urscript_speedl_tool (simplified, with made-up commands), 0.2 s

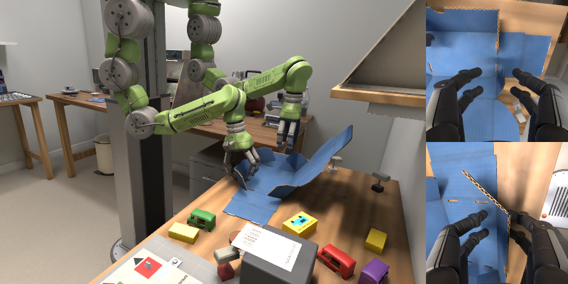R 115 385 748, 22 97 -12, -85 24 46, 30, tips 19 -23 147, 18 23 147, -18 23 147, -18 -23 146. L 282 305 855, 1 100 1, 48 -1 88, 50, tips 19 33 147, 18 -33 146, -18 -33 146, -18 33 146. Base. Camera 1199, 1 34 94, 100 -3 0

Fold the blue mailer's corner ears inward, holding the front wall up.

right: speedl(in_tool([0.000, 0.000, 0.000, 0.00, 0.00, 0.00]), a=5)
right: rq_move(194)
right: set_thumb([0.000, 0.000, 0.000])
right: set_index([0.000, 0.000, 0.000])
right: set_middle([0.000, 0.000, 0.000])
right: set_ring([0.000, 0.000, 0.000])
left: speedl(in_tool([0.000, 0.000, 0.000, 0.00, 0.00, 0.00]), a=5)
left: rq_move(153)
left: set_thumb([0.000, 0.000, 0.000])
left: set_index([0.000, 0.000, 0.000])
left: set_middle([0.000, 0.000, 0.000])
left: set_ring([0.000, 0.000, 0.000])
set_base([0.000, 0.000, 0.00])
